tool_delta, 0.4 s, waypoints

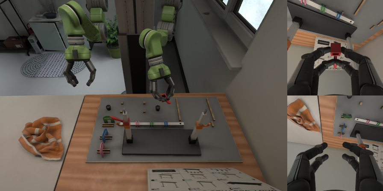R -267 451 474, -2 88 -47, 98 10 15, 38, tips 18 -27 147, 18 27 147, -18 27 146, -18 -27 146. L 85 527 446, 24 79 -57, 94 -5 33, 20, tips 19 19 146, 18 -17 146, -18 -7 143, -18 8 143. Base. Camera 786, -1 75 66, 100 2 0

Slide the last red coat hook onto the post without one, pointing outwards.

R500500500500500500499t500500500i500500500m500500500r500500500 L434544507467500458485t500493498i500510496m500501499r500499499 B500500500
